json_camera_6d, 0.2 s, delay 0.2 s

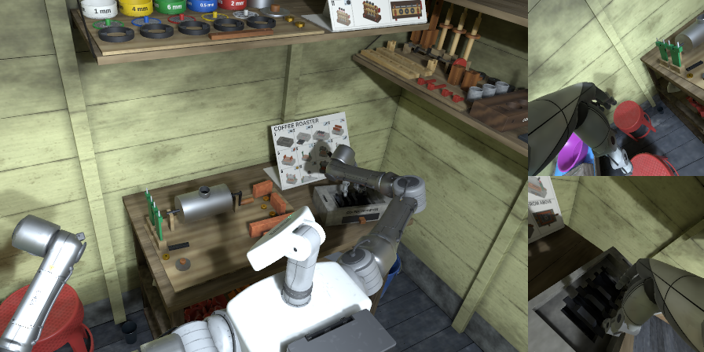R 378 67 1825, -10 83 55, 90 -16 40, 41, tips 12 13 134, 16 93 135, 6 47 80, -11 44 71. L -550 235 1132, -7 82 57, 48 53 -70, 104, tips 9 10 133, 25 -112 135, 7 -113 135, -11 -113 131. Base. Camera 1202, 7 -81 -58
{"right": {"position": [0.378, 0.067, 1.825], "rotation": [-0.419, -0.534, 0.734, 0.903, -0.159, 0.400], "gripper": 0.041, "thumb": [0.012, 0.013, 0.134], "index": [0.016, 0.093, 0.135], "middle": [0.006, 0.047, 0.080], "ring": [-0.011, 0.044, 0.071]}, "left": {"position": [-0.550, 0.235, 1.132], "rotation": [0.876, -0.229, 0.425, 0.478, 0.531, -0.699], "gripper": 0.104, "thumb": [0.009, 0.010, 0.133], "index": [0.025, -0.112, 0.135], "middle": [0.007, -0.113, 0.135], "ring": [-0.011, -0.113, 0.131]}, "base": [0.000, 0.000, 0.000]}

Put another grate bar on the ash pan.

{"right": {"position": [0.350, 0.077, 1.798], "rotation": [-0.629, -0.472, 0.617, 0.776, -0.333, 0.536], "gripper": 0.020, "thumb": [0.014, 0.027, 0.134], "index": [0.016, 0.075, 0.135], "middle": [0.006, 0.047, 0.081], "ring": [-0.011, 0.044, 0.071]}, "left": {"position": [-0.550, 0.235, 1.131], "rotation": [0.876, -0.230, 0.425, 0.479, 0.531, -0.699], "gripper": 0.104, "thumb": [0.009, 0.010, 0.133], "index": [0.025, -0.112, 0.135], "middle": [0.007, -0.113, 0.135], "ring": [-0.011, -0.113, 0.131]}, "base": [0.000, 0.000, 0.000]}
